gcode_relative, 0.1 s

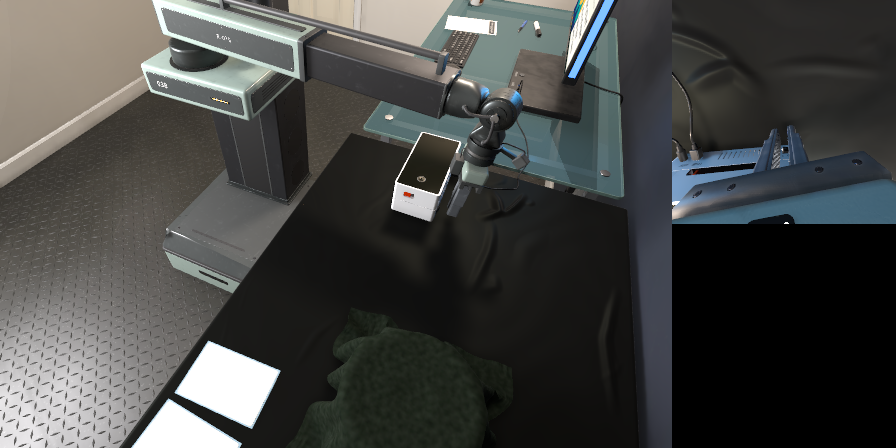R 174 788 28, 10 -9 -99, 98 19 8, 14. Camera 870 798 689, -60 -27 -75, -42 91 1

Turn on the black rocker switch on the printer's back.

G91 G1 X4.4 Y-3.8 Z-0.1 A0.2 B1.1 C0.2 S14.1
